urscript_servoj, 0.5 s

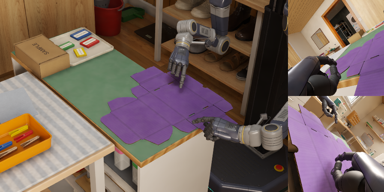R joints -10 0 -2 121 26 -68 -37, 438 -44 850, 36 15 -92, 61 71 35, 0, tips 33 78 95, 29 110 122, 5 40 64, -10 38 59, -22 37 54. L joints 55 49 -44 55 106 -80 -80, 574 289 863, 28 -55 -79, -45 65 -62, 0, tips 33 -78 94, 28 -110 122, 6 -40 64, -10 -37 59, -22 -37 54. Torso joints 509. Base. Camera 1479 1178 1954, -47 -65 -59, -82 57 1
servoj([-0.1670, 0.0067, -0.0280, 2.1160, 0.4541, -1.1955, -0.6540]) # right
rq_move(255) # right
set_thumb([0.033, 0.078, 0.095]) # right
set_index([0.029, 0.110, 0.122]) # right
set_middle([0.005, 0.040, 0.064]) # right
set_ring([-0.010, 0.038, 0.059]) # right
set_little([-0.022, 0.037, 0.054]) # right
servoj([0.9567, 0.8470, -0.7765, 0.9673, 1.8487, -1.4020, -1.3913]) # left
rq_move(255) # left
set_thumb([0.033, -0.078, 0.094]) # left
set_index([0.028, -0.110, 0.122]) # left
set_middle([0.006, -0.040, 0.064]) # left
set_ring([-0.010, -0.037, 0.059]) # left
set_little([-0.022, -0.037, 0.054]) # left
set_torso([0.509])
set_base([0.000, 0.000, 0.0000])

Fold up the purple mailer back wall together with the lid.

servoj([-0.1671, 0.0070, -0.0284, 2.1155, 0.4530, -1.1959, -0.6539]) # right
set_ring([-0.010, 0.037, 0.060]) # right
set_little([-0.022, 0.037, 0.055]) # right
servoj([0.6726, 1.0316, -0.6274, 0.3343, 2.0883, -1.6674, -1.8258]) # left
set_little([-0.022, -0.036, 0.055]) # left
set_base([0.000, 0.000, -0.0001])
